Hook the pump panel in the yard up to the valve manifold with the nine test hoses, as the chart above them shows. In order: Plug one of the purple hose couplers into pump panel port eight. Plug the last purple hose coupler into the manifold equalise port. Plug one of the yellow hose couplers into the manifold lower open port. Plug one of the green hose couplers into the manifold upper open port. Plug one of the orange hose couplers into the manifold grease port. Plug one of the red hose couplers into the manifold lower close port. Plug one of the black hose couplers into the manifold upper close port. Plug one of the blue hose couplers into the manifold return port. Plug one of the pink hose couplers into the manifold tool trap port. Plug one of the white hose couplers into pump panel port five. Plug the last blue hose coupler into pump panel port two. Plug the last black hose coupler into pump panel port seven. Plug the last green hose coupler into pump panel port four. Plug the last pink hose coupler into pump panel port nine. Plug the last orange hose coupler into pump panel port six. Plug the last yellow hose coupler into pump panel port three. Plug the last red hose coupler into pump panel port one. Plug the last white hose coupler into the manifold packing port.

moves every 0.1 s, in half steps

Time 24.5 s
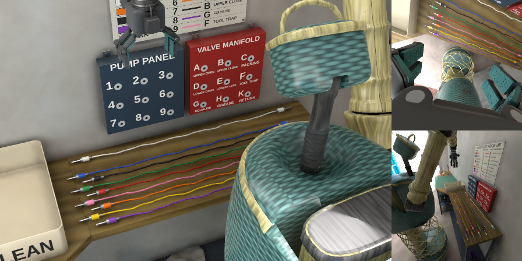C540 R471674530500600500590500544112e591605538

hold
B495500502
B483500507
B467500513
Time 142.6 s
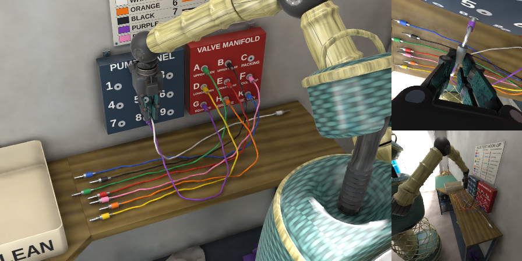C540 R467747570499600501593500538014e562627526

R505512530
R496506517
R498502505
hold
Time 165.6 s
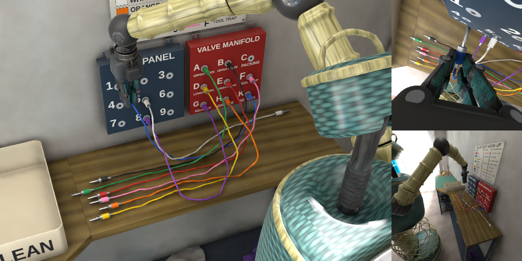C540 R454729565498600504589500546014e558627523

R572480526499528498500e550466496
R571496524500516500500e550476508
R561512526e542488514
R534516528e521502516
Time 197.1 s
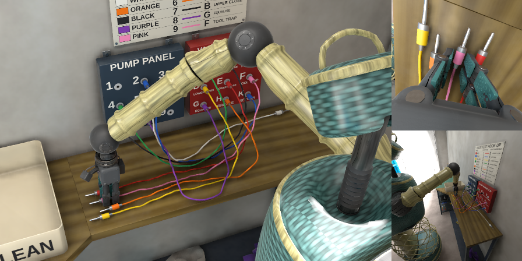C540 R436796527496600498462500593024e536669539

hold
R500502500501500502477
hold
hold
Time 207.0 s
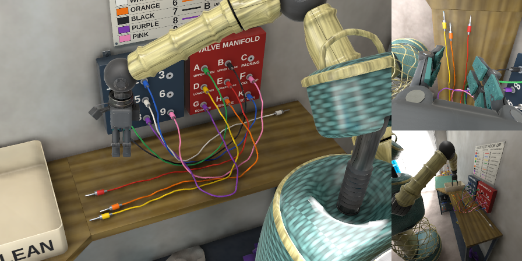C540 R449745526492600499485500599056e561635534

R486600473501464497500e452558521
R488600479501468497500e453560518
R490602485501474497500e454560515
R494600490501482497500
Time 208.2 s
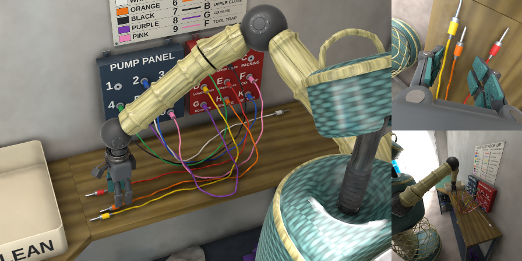C540 R445786520495600498458500591056e543657538

R499512498495500493472e496526512
R497524499491502488500
R496532500489502489500
R496530500490502491500
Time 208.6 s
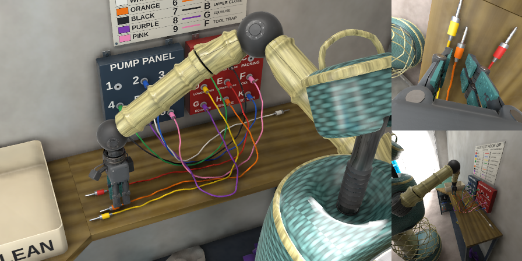C540 R445791521501600493459507591028e541664541

R499526496
R501522497
R501518497
R499512498
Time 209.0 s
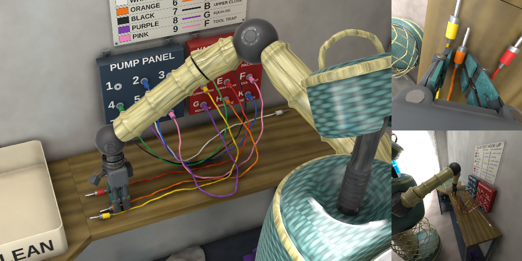C540 R445796520504599490460510591028e539669542

hold
R500504500
hold
hold
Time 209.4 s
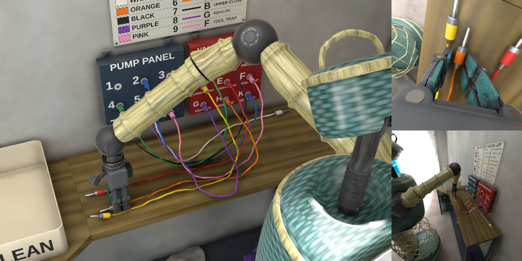C540 R445796520504599490460511591028e539669542

R500504500500500500472
hold
hold
hold
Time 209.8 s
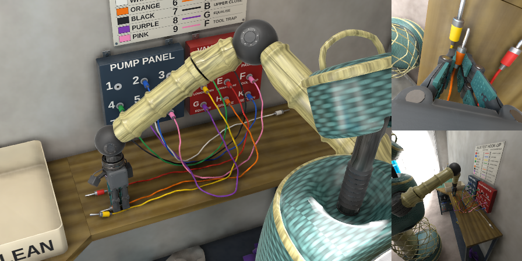C540 R445796520504599490460511591014e539669542

hold
hold
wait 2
R498482505
R495456510e516478502
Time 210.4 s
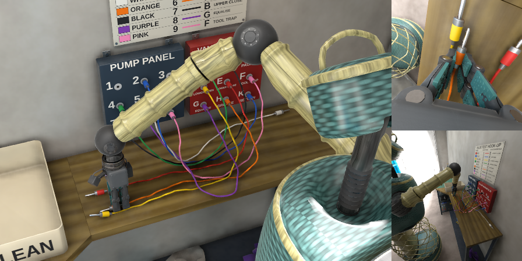C540 R444795520504599490460511591014e539668542

R494426517503506501500e524464501
R493408526503514501500
R490402530502524499500
R488406530502532499500
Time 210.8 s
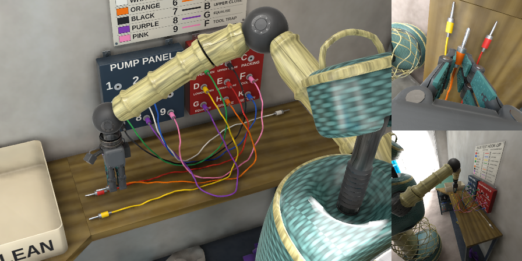C540 R443777525502600491469509595014e545659541

R489412532502536499500e523454487
R492414535503538501500
R493414537503538501500
R495414536502538499500
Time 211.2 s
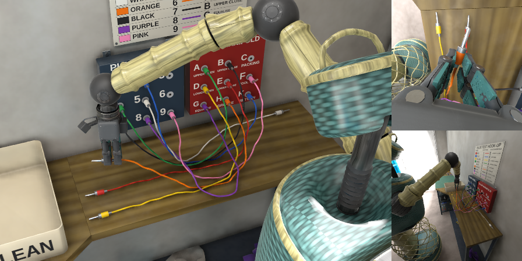C540 R441758533499600492497508600014e550648537

R495414538502538499500e519462482
R497416542502538499500e520464484
R502418544504536499500e519464482
R506418545504536499500
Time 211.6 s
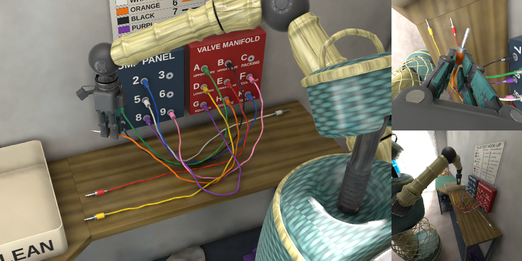C540 R441739542498600494525506597014e554640533

R512420547504538499500
R519424549502538499500
R529430553502538499500
R539438556504538499500
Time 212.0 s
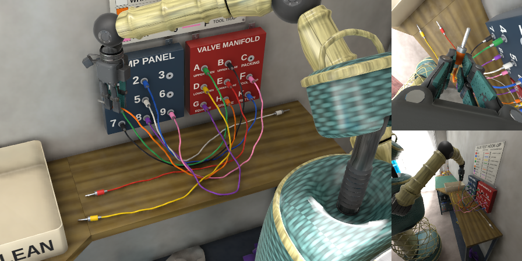C540 R445723552497600497551504586014e559632529

R552452557504536499500e542470499
R564468555501536497500e549474505
R574492553501538497500e551474504
R577510550501538497500e548476501
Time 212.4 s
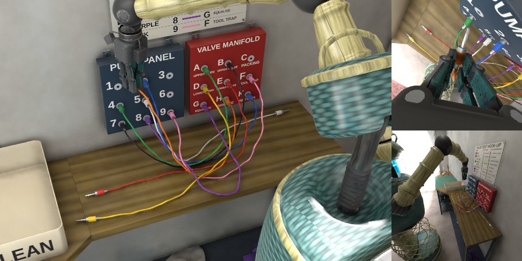C540 R458716565498600499573503568014e570626529

R576528542503538497500e541480501
R574540536503536497500
R570556533501534497500
R569566534501530497500
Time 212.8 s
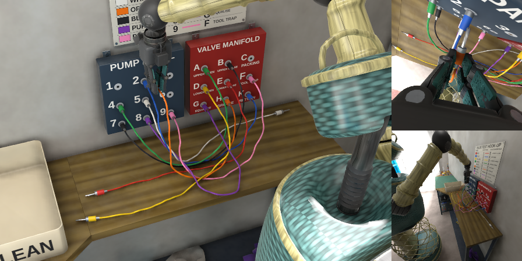C540 R474725573499600500589501546014e578622530

R563576531501520497500
R553580527501510497500e516516526
R537574524e509522529
R523562521500500500500
